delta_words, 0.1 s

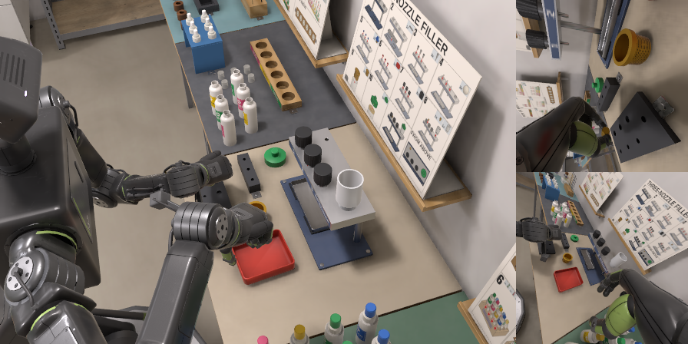R -72 834 576, -1 100 0, 56 1 83, 45, tips 15 17 124, 24 77 125, 7 77 125, -10 40 65, -21 39 59. L -178 1089 987, -29 73 61, -90 0 -43, 2, tips 15 -35 124, 16 -60 125, 7 -45 63, -10 -42 56, -22 -42 51. Base. Camera 1151, -4 74 67, 100 5 0

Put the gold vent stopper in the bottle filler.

R right 0 tipaway 0 open 1t500500500i500500500m500501500r500500500l500500500 L right 31 up 26 away 12 tipnear 8 cw 1 tipright 4 close 2t501482494i503516494m500500500r500500500l500500500 B500500500
